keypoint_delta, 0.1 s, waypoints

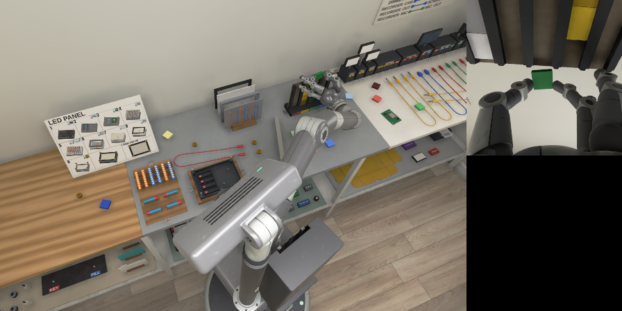R 426 1105 1174, -36 -6 93, -93 1 -36, 36, tips 0 -33 176, 30 101 173, 0 26 178, -30 101 173. Base. Camera 1334, 0 84 54, 100 0 0

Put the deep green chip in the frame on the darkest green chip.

R499504502488500494513500504t500504499i500500500m500493498r500500500 B500500500
